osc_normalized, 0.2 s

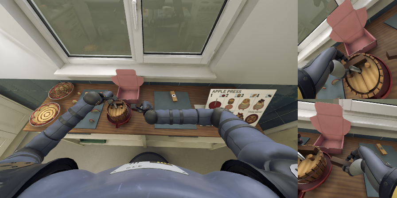R 458 67 135, 13 48 -86, 96 -27 0, 5, tips 17 34 124, 16 63 125, 7 45 63, -10 43 56, -22 41 51. L 498 258 158, -1 -5 -100, -100 -3 1, 8, tips 15 -31 124, 16 -62 125, 6 -45 63, -10 -43 55, -22 -42 51. Base. Camera 122 1 753, 57 0 -82, 1 -100 0

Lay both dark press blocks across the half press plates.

[0.000, 0.000, 0.000, 0.000, 0.000, 0.000, 1.00, 0.000, 0.000, 0.000, 0.000, 0.000, 0.000, 0.000, 0.000, 0.000, 0.000, 0.000, 0.000, 0.000, 0.000, 0.000, 0.000, 0.000, 0.000, 0.000, 0.000, 0.000, 0.77, 0.001, 0.020, 0.000, 0.000, -0.019, 0.001, 0.000, 0.000, 0.000, 0.000, 0.000, 0.000, 0.000, 0.000, 0.000, 0.000, 0.000, 0.000]
